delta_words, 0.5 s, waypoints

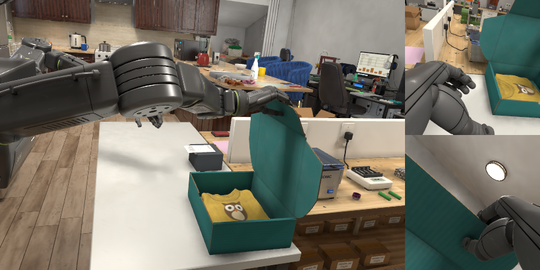R 222 172 770, 80 56 20, 54 -83 14, 0, tips 13 36 102, 18 48 105, 3 48 104, -10 48 103, -23 54 92. L -151 300 989, 39 64 -66, -86 0 -51, 59, tips 12 -4 105, 18 -75 106, 3 -75 105, -11 -75 102, -23 -76 91. Base. Camera 1302, 3 31 95, 100 -9 0

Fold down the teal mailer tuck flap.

R down 9 tipright 2t500505499i500494498m500499499r500497499l500498500 L right 1 away 1 tipaway 0 open 1t500499500i500500500m500500500r500501500l500499500 B500500500
